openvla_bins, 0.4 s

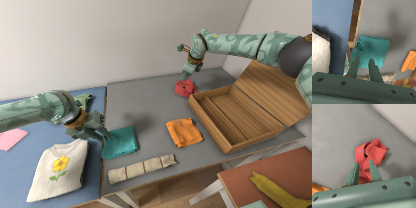R 163 -147 664, -8 43 90, 50 -77 41, 27. L -205 127 487, 33 60 73, 91 -41 -8, 26. Base. Head -14 46. Camera 503, 0 -70 -72

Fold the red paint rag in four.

129 124 143 136 144 180 62 128 127 128 128 128 128 61 128 128 128 128 128
